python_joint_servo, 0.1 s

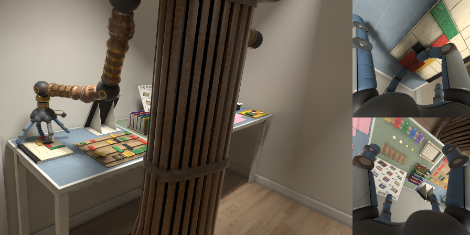R joints 78 77 -90 124 79 -97 -45, 535 -401 1246, 0 0 -100, 0 100 0, 195, tips 0 -110 179, 109 0 179, 0 109 179, -109 0 179. L joints -17 23 57 73 -18 -87 -23, 616 446 832, 0 -1 -100, -97 -24 0, 44, tips 0 33 163, 137 0 165, 0 -31 163, -137 0 165. Torso joints 610. Base. Camera -936 681 1470, 77 -56 -29, -56 -82 11
right.servo_j([1.370, 1.349, -1.571, 2.160, 1.384, -1.691, -0.791])
right.gripper.move(0.195)
right.move_thumb(0.000, -0.110, 0.179)
right.move_index(0.109, 0.000, 0.179)
right.move_middle(0.000, 0.109, 0.179)
right.move_ring(-0.109, 0.000, 0.179)
left.servo_j([-0.301, 0.395, 1.000, 1.280, -0.318, -1.510, -0.395])
left.gripper.move(0.044)
left.move_thumb(0.000, 0.033, 0.163)
left.move_index(0.137, 0.000, 0.165)
left.move_middle(0.000, -0.031, 0.163)
left.move_ring(-0.137, 0.000, 0.165)
torso.move(0.610)
base.move(0.000, 0.000, 0.000)

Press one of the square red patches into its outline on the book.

right.servo_j([1.369, 1.349, -1.572, 2.158, 1.384, -1.691, -0.792])
left.servo_j([-0.309, 0.389, 0.999, 1.286, -0.319, -1.502, -0.387])
left.gripper.move(0.041)
left.move_thumb(0.000, 0.032, 0.163)
left.move_index(0.141, 0.000, 0.162)
left.move_middle(0.000, -0.028, 0.161)
left.move_ring(-0.138, 0.000, 0.164)
